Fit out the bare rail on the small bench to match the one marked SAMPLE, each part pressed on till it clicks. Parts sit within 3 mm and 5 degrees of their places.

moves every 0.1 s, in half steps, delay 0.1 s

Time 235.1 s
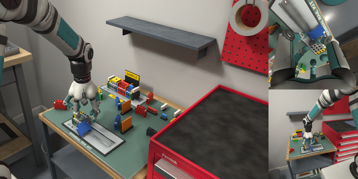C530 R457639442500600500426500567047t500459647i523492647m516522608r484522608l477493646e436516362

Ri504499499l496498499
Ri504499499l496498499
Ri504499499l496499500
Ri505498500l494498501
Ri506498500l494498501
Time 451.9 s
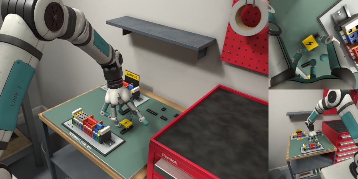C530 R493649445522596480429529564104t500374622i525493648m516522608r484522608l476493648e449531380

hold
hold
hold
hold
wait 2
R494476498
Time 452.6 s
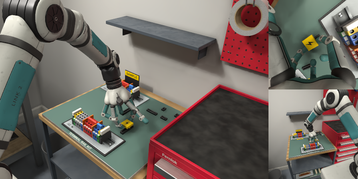C530 R494649445525594477431534564104t500374622i525493648m516522608r484522608l476493648e448531381

R484452499
R464428502
R444420502
R417434507
R399456507500498502500
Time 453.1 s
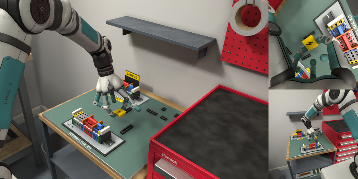C530 R482633446525594478431534564104t500374622i525493648m516522608r484522608l476493648e441524374

R389478511
R391492511
R399512507
R413528506
R440538504
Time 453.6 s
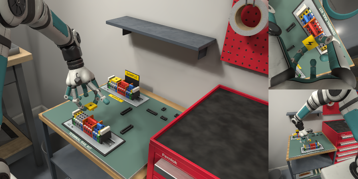C530 R456633448525594478430533563104t500374622i525493648m516522608r484522608l476493648e432522374

R468538502
R488524497
hold
hold
R500496498
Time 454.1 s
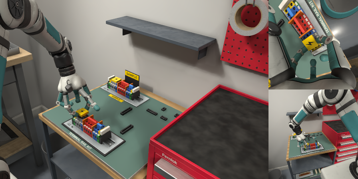C530 R450639449525594478430533563104t500374622i525493648m516522608r484522608l476493648e429525377

hold
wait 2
R500500498
R500502498
hold
R502502498
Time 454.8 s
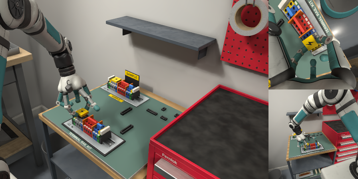C530 R450640449525594478430533564104t500374622i525493648m516522608r484522608l476493648e429525377

R502504496
R500506496
R500508498
R500508498
R500504498
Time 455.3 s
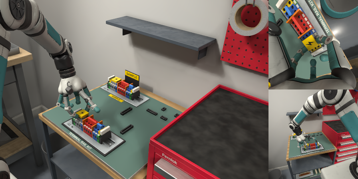C530 R450642449525594478430533563104t500374622i525493648m516522608r484522608l476493648e430525378

hold
hold
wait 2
Rt500499499i502499500l498499500
hold
Ri502499500l498499500
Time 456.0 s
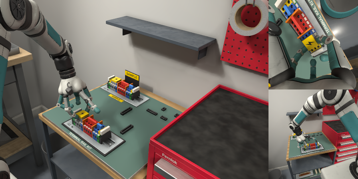C530 R450642449525594478430533563104t500374621i526492648m516522608r484522608l475493648e430526378

Ri502499500l498499500
Ri502499500l498499500
Ri502499500l498499500
Rl498499500
Ri501499499l498499500
hold
Rl499499499
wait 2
R502480494507500509500t500504504
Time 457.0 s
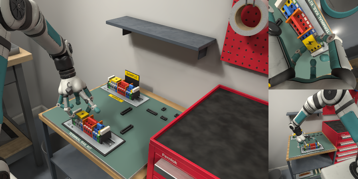C530 R450642449525594478430533563104t500373621i529490647m516522608r484522608l471490647e430526378

R507466490517500519500
R513470483532500536500
R517484479543498549500t500500499
R515492485534500534500t500499499
R508496495515500513500
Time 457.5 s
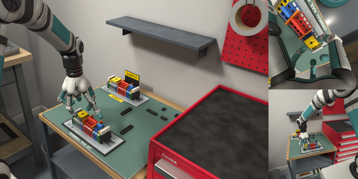C530 R451637447501600498425502567101t500379626i529490647m516522608r484522608l471490647e435518365

hold
R500498498
Ri492503500l508503500
Ri490503501l510503501
Ri490503501l510503500
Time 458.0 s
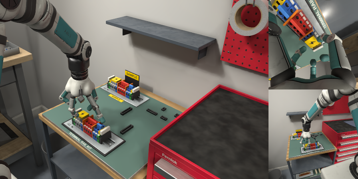C530 R452637447495600505426493566102t500377624i526491647m516522608r484522608l474491647e436516362

Ri492503499l509503499
hold
hold
hold
hold
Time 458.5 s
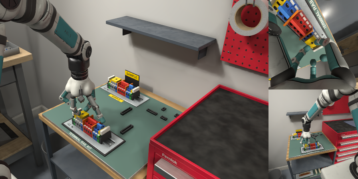C530 R452637447495600504426493566102t500377624i516495647m516522608r484522608l484495647e436516362

Ri499500500
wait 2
R500504498t500497497
R500508498
R500514498
R500518496
R500526496i501500501
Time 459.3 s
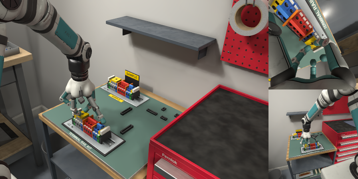C530 R452638447495600505426493566104t500374621i514496645m516522608r484522608l486496645e436517363

R498530496t500501501i503499502l496498503
R498522496i504498503l496498503
R500510494
R500498494t500499499
R500484496
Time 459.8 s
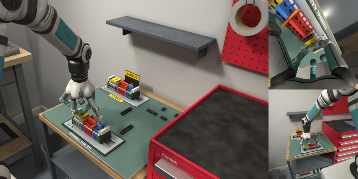C530 R452639447496600505426493566103t500375622i510498643m516522608r484522608l490498643e436517364

R500474496
R500474496t500501501
R500484496t500501501
hold
Rt500499500
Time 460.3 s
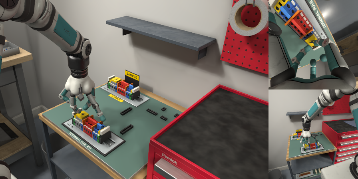C530 R452635447495600504426493566103t500375622i514495646m516522608r484522608l486495646e435516362

hold
Rt500499500i504499500l496499500
Rt500501501
Rt500502502i504499500l496499500
Rt500501500i504499500l496498500
Rt500498498i504499500l496498500
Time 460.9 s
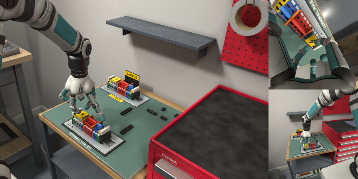C530 R452635447495600504426493566102t500377624i518494646m516522608r484522608l482494646e435516362

Rt500497497i504499500l496499500
Rt500497497i504498500l496499500
Ri504498500l496499500
Ri504499500l496499499
Rt500499499i505499500l496499500
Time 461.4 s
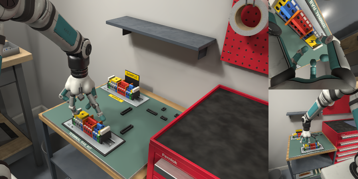C530 R452635447495600504426493566103t500375622i524492646m516522608r484522608l476492646e435516362

Ri505498500l495498500
Ri505498500l494498501
Rt500501501i506498501l494498501
R500492496i506498501l494498501
R503472490
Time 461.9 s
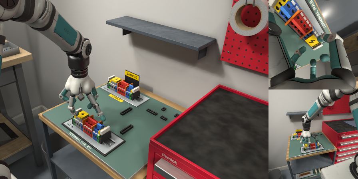C530 R452635447495600504426493566104t500374622i531490646m516522608r484522608l469490646e435516362

R507448480t500499500
R519430453498500498500
R531422428t500499499
R540422410496500496500t500501501
R542428405494500496500t500503502
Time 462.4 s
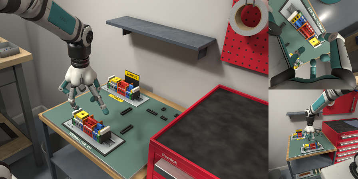C530 R457619436496600504425495566103t500375622i534489647m516522608r484522608l465489647e434511349

R540434406494500496500t500501501
R536440414t500498498
R531452430496500498500t500497497
R524466447496500498500t500498498
R514482471
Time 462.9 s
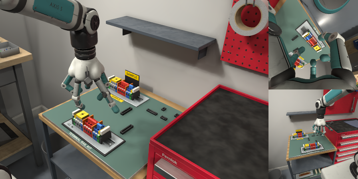C530 R467604414499600501425499567103t500375623i534489647m516522608r484522608l465489647e428507328

hold
Rt500501501
hold
hold
Ri501500500
Rt500504504i508498502m502503511r498503511l492497502
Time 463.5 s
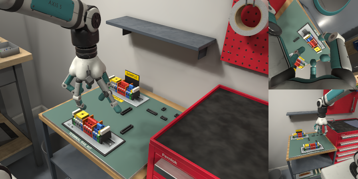C530 R468603412500600500425500567103t500375623i534489647m516522608r484522608l465489647e427507325

Rt500515513i524492505m512516531r488516531l476492505
Rt500525519i540487502m527537537r473537537l460487502
Rt500528518i541486498m533545525r468545525l459487498
Rt500520511i529491495m523532508r477532508l472491495
Rm513518499r487517499
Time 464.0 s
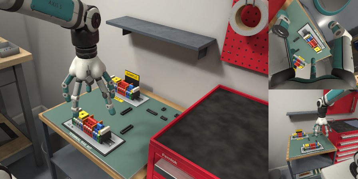C530 R468603412500600500425500567156t500406645i581474649m548566648r452566648l420474649e427507325

Rl495498498
Rm502503499r498503499
hold
hold
hold
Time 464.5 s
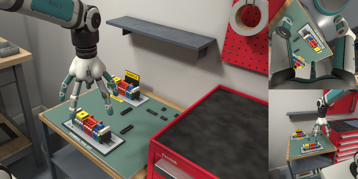C530 R468603412500600500425500567158t500410647i586473647m553572647r447572647l415472647e427507325

hold
hold
hold
hold
hold
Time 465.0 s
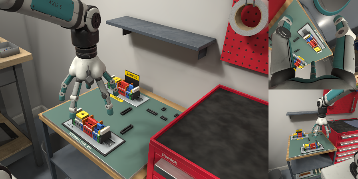C530 R468603412500600500425500567158t500410647i586473647m553573647r447572647l415472647e427507325

hold
hold
hold
hold
hold
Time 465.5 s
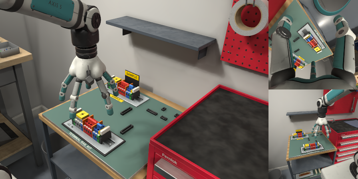C530 R468603412500600500425500567158t500410647i586473647m553573647r447572647l415472647e427507325

done
